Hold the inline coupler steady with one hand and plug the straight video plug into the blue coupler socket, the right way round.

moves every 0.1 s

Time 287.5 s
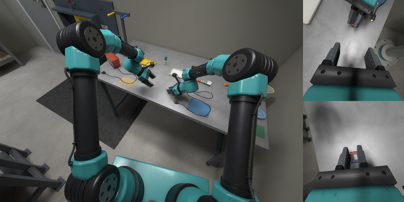C552 R532665405441567544562504578021 L503643405572569494481512402067

R499504498504482503500 L537530507492509495487
R499504498503485502500 L532528504493508495500
R499503499502489501500 L526524501494507496500
R500501499502492501500 L519518499496505497500
R500501499501495501521 L513512498497503498500
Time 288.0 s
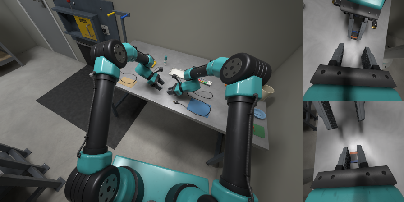C552 R532667404428563529537500593021 L521659408575560473466501406050

L506506499
L502502499500501499500
hold
R500499500500500500508
R503491496
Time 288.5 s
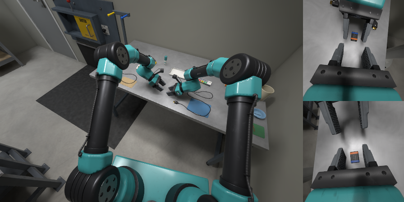C552 R532667404427562528536501593050 L523661407576559471464500407050

R507481490500501499500
R516478478
R523483466500501500500
R528490460500501500500
R529496459500501500500
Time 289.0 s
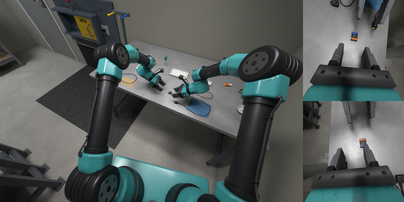C552 R541658390428563529538500593050 L523661407576559471464500407050

R526502464500501500500
R521506470499501499500
R515509478
R508509488
R503507494
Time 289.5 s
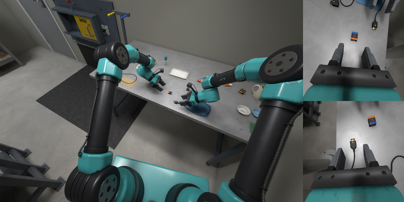C552 R551661376429564530539500592050 L523661407576559471464500407050

R501502498
hold
hold
R494501503500500501492 L508501497499500499492
R488502506500500501484 L516502493499500497484
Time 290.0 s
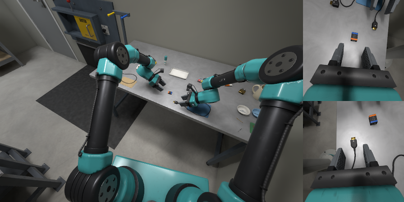C552 R550662376429563530539500592045 L524661407576558471464500407046

R484504507 L522505491498501496500
R483506507 L523507490498501495500
R486509506501500501500 L521509491498501496500
R491508505 L514508494499501497500
R495507503 L508508497
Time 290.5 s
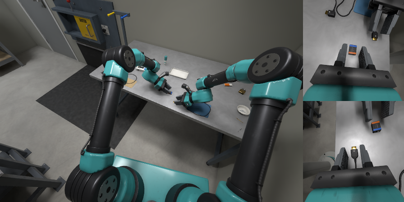C552 R543665380428562531539500592034 L535664402579552468462500407034

R497505501 L503506499500500498500
L501503500
hold
hold
R500500500500500500466 L500500500500500500466
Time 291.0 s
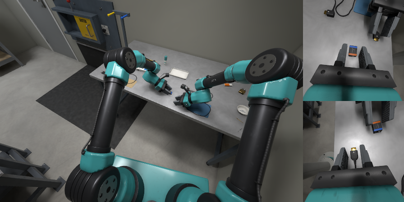C552 R542667380428562531539500592034 L536666402580550468462500407034

hold
hold
hold
hold
hold
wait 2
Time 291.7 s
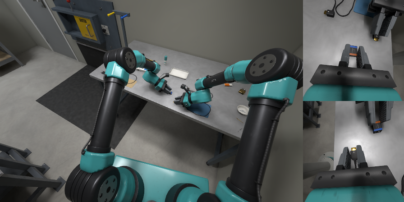C552 R542667380428562531539500592019 L536666402580550468462500407021

R501491503 L500498500500499500500
R503482509500499500500 L500497500
R507483523500497500500 L500495500500498500500
R509491534500497500500 L500494500
R508499535500497500500 L500494500500498500500
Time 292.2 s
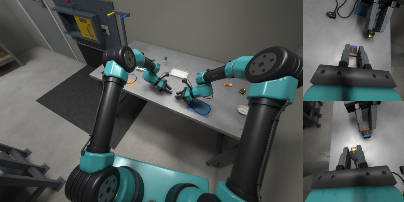C552 R545660389427562528536500593019 L536664402581550470465500406021

R506505531500498500500 L500496500499498500500
R501509521500499500500
R498508513 L500500500500499500500
R498505506
hold
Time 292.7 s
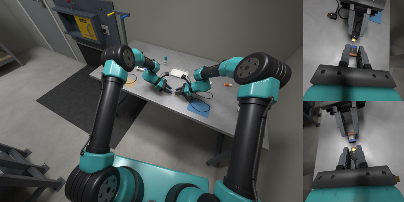C552 R546663399426562526533500594019 L536663402582550471467500406021

hold
hold
R497500501500499500500
R494500502
R493500502500499500500
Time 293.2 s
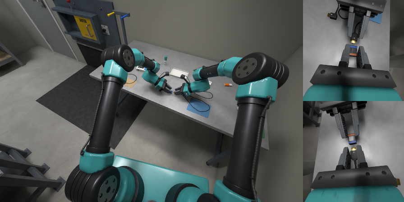C552 R544664400426562526533500595019 L536663402582550471467500406021

R494500502
R495500502
R496500501
R497499501
R496500501
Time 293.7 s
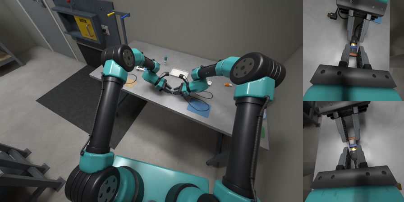C552 R542663400426562525532500595019 L536663402582550471467500406021

R496500502 L501500499
R495500502 L503500499
hold
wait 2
R495500501 L504500498
R492500502 L505500497
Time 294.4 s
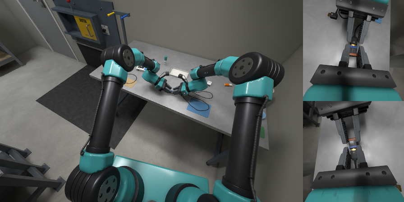C552 R541663401426563525532500595019 L536663402581551472467500406021

R490500503 L507500497
R490500503 L508500496
R490501503 L508500496
R490500503
R490500503
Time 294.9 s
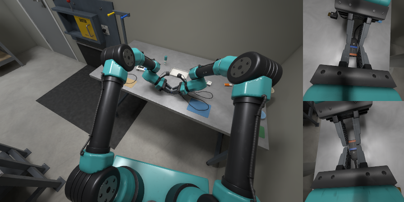C552 R539663401427564525532500595019 L536663402581552472467500405021

R491501502
R494501501 L507501496
R497501500 L504501497
R499501499 L502501498
R501501499 L500501499
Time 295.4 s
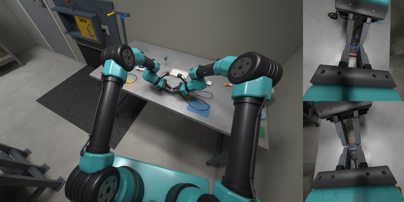C552 R540663401426563525532500595019 L536663402581551472467500406021

R502500499
R503500499 L499500500
hold
L498500501
hold
hold
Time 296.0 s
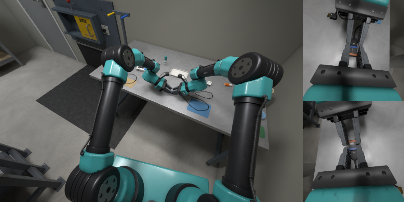C552 R540664401426562525533500595019 L536663402582550471467500406021

R501503500 L499503500
R500507500 L499507500
R500507500 L499507500
R500505500500500500523 L500505500500500500521
L500503500
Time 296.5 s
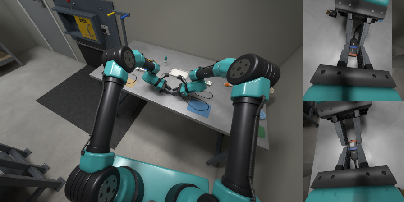C552 R540666401426562525532500595026 L536666402582550472467500406030

R500501500
hold
hold
hold
R501499500500500500518 L500499500500500501518
